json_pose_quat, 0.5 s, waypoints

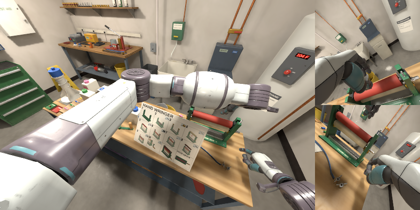R 414 -452 81, 20 -5 -98, 97 -10 20, 0, tips 45 96 117, 40 137 150, 7 50 81. L 636 -301 277, 14 9 -99, -98 13 -13, 25, tips 21 -35 153, 34 -81 155, 9 -81 155. Base. Camera 143 13 727, 71 12 -69, 16 -99 0
{"right": {"position": [0.414, -0.452, 0.081], "rotation": [0.085, 0.740, 0.664, 0.056], "gripper": 0.000, "thumb": [0.045, 0.096, 0.117], "index": [0.040, 0.137, 0.150], "middle": [0.007, 0.050, 0.081]}, "left": {"position": [0.636, -0.301, 0.277], "rotation": [0.083, -0.661, 0.746, -0.014], "gripper": 0.025, "thumb": [0.021, -0.035, 0.153], "index": [0.034, -0.081, 0.155], "middle": [0.009, -0.081, 0.155]}, "base": [0.000, 0.000, 0.000]}

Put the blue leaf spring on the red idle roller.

{"right": {"position": [0.356, -0.370, 0.052], "rotation": [0.017, 0.692, 0.721, 0.019], "thumb": [0.044, 0.096, 0.117]}, "left": {"position": [0.636, -0.301, 0.278], "rotation": [0.083, -0.660, 0.747, -0.016], "gripper": 0.026, "middle": [0.009, -0.081, 0.154]}}
